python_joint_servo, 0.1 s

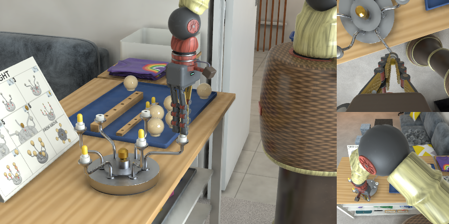R joints -34 16 41 96 1 27 66, 440 282 1022, 0 1 -100, -54 -84 -1, 11. Torso joints 411. Base. Camera 436 1673 1602, 3 -93 -36, -100 -3 0
arm.servo_j([-0.598, 0.272, 0.717, 1.672, 0.011, 0.477, 1.161])
arm.gripper.move(0.011)
torso.move(0.411)
base.move(0.000, 0.000, 0.000)

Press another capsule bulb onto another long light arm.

arm.servo_j([-0.599, 0.275, 0.718, 1.672, 0.007, 0.475, 1.165])
arm.gripper.move(0.000)
